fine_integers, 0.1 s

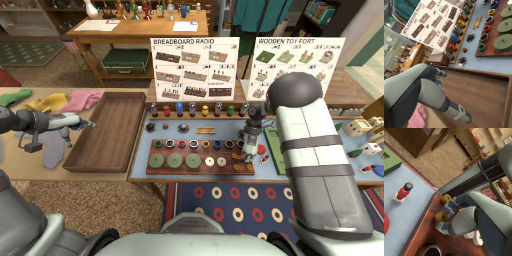R 412 -235 813, 0 0 -100, -98 20 0, 18, tips 12 23 105, 20 55 105, 5 52 105, -9 34 55. L 402 387 975, 0 0 -100, -86 50 0, 61, tips 12 11 103, 13 -89 104, 5 -36 62, -9 -34 55. Base. Camera 126 2 1398, 59 1 -80, 2 -100 0
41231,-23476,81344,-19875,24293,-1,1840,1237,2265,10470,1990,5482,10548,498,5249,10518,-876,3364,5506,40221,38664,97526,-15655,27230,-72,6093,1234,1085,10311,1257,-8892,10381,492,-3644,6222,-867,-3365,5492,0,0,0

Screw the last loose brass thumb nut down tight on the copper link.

41339,-23507,81417,-17349,26175,-6,115,1437,4165,9770,1890,4682,10248,454,4604,10193,-876,3364,5206,40253,38693,97505,-15652,27227,-58,6134,1240,1083,10315,1260,-8978,10365,494,-3645,6234,-870,-3368,5459,7,-13,-5
